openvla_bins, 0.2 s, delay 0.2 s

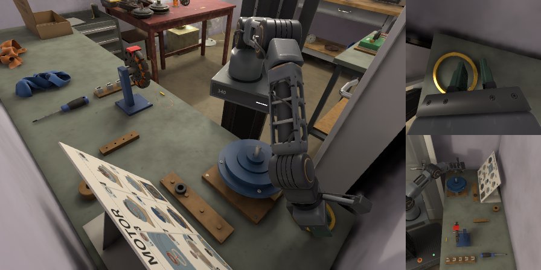R 281 212 527, 54 74 40, -35 63 -69, 28. Base. Camera 547, 5 -73 -68

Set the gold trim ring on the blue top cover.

128 128 128 128 128 128 76 128 128 128
